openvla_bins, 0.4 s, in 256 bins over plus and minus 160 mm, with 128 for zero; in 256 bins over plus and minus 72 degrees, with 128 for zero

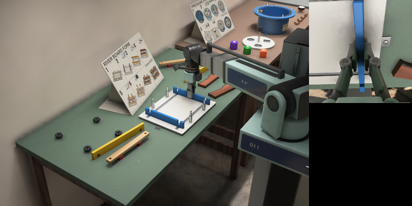R 182 -44 1849, 1 84 54, 58 -44 68, 10. Base. Camera 994, -1 -84 -54

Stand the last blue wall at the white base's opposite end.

128 128 128 128 128 128 63 128 128 128
